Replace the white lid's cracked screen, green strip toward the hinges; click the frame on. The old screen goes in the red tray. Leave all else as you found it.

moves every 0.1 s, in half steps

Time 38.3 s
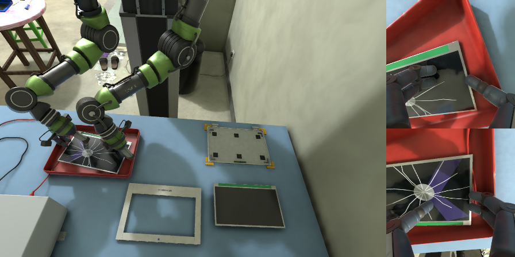C553 R402670353507600499402507520063t500460639i512540642m488539640e424600431 L444673349494599513582512444048t500534629i512469631m488469631e496592406

R496492506i500489499 L510490499500500500500t500499500
R491484505i500490498 L514480497
R487466506 L516462497t500498500
R487452506i500502499 L519448500
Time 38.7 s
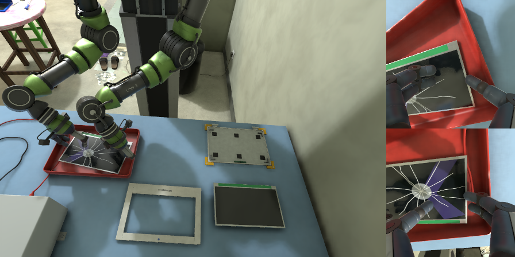C553 R401668353508600499402508520058t500460639i512530641m488539640e424600430 L445671348494599513582512444048t500533629i512468631m488468631e498593406

R489448506i500507499 L515444501t500500501
R491454505i500508500 L511450501
R495468504 L506466500
Ri500503500
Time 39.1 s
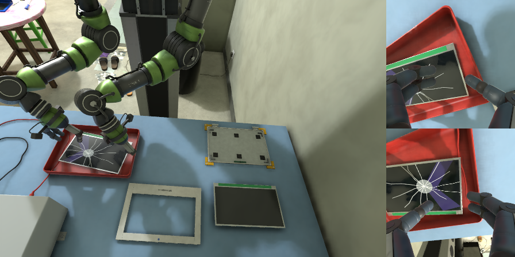C553 R399660354508600499402508519061t500460639i512537640m488539640e424600430 L447662348494599512582512444048t500533630i512468631m488468631e500594408

hold
hold
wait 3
R505500502 L503500503
L505500502
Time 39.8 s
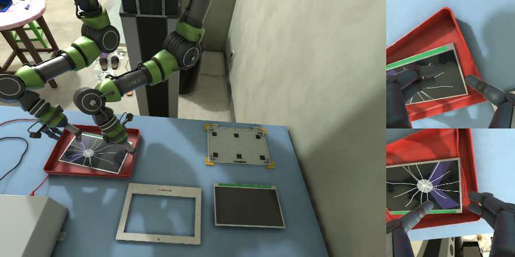C553 R399660354508600499402508519062t500460639i512539640m488539640e424600430 L447662348495599513582512444048t500533630i512468631m488468631e500594408

hold
R503498501
hold
hold
R510490499t500508490i500492490m500495493 L510490499t500491500i500508500m500508500
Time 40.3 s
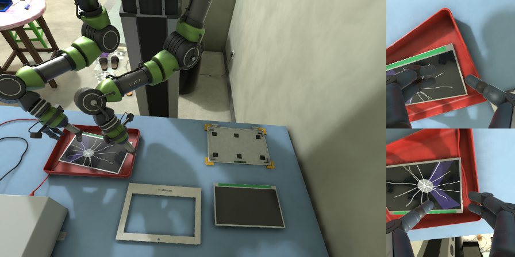C553 R399660354508600499402508519062t500460639i512539640m488539640e424600430 L448662348495599513582512444048t500533630i512468631m488468631e500594408

R523482494t500510490i500491490 L522482497t500488500i500512500m500511500
R549478483500498500500t500504493i500496493m500495493 L551478487501498502500t500488500i500512500m500511500
R578480474500496500500t500503497i500497497m500496496 L581480477t500497499i500502499m500503499
R603482463t500499499i500501499m500499499 L607482468499496504500t500491495i500507497m500508497
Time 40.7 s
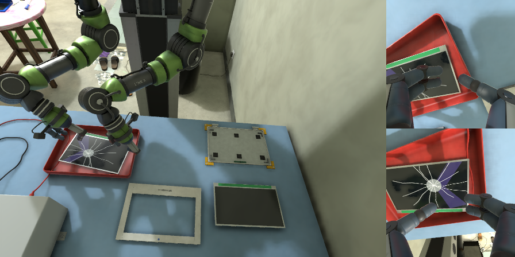C553 R405657351507600499402508519048t500467630i512531631m488533632e423600432 L454659346494599513582512445026t500521630i512479631m488478631e504596410

R620484457499496498500t500505497i500497498m500496499 L624482462499496504500t500498499i500502499m500502499
R627484452499496496500t500502500i500499500m500497499 L633482461499494504500t500491496i500508497m500507497
R631484451497494497500t500505498i500496499 L634482460499496504500t500501502i500501501m500501501
R631484451t500499501i500500501 L634482460501496504500t500497500i500502500m500503500
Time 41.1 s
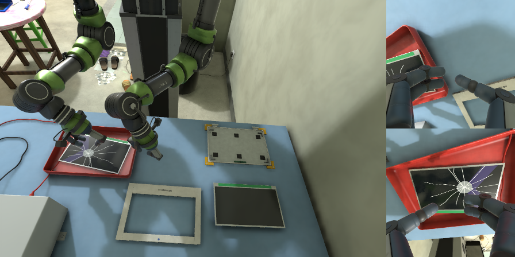C553 R425655344508600499402508516042t500471629i512529630m488529631e419600432 L475656340490599513583515447015t500515626i512484628m488483629e514599413

R632482453499496496500 L634482459499496504500t500504503i500498502m500499502
R631482451498496494500t500498501 L634482459499494503500
R631482451498494494500 L634482459499494503500i500499501
R631484451 L634482460501496502500
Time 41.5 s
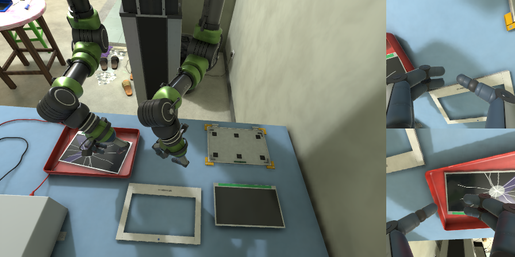C553 R447652336509600499401509513042t500470629i512529631m488529631e416601425 L497654333487598513584518449019t500519629i512482630m488483630e520600415

R631482451499496496500 L634480459499496504500
R631484451499496496500 L634482459499496504500
R631482451499496496500 L634480459499496504500
R631482451499494496500 L634480459499496503500
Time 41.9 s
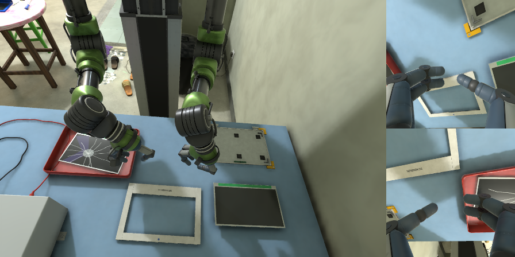C553 R468650328510599499401510511042t500470629i512529631m488529631e419601413 L518651326484598513585520451020t500519629i512482630m488483631e524599413

R631482451499494496500 L634482460501494502500
R631482451 L634482459501494502500
R629482452499496496500 L634482459501494502500
R629482452499496496500 L634480459499496503500
